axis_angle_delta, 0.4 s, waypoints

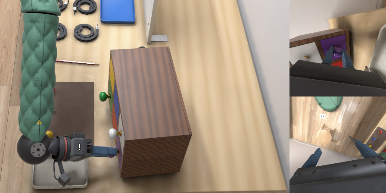R 541 47 400, 0 0 -100, 0 100 0, 110. L 986 468 72, 45 84 -31, -48 -7 -88, 28. Camera 1497 41 1222, -42 43 -80, 61 79 10

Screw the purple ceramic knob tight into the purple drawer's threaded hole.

right position: 0.0 0.0 0.0; rotation: 0.35 -0.74 -0.58 0.1
left position: 0.1 -0.1 0.0; rotation: -0.45 -0.84 0.31 54.3; gripper: 4.3
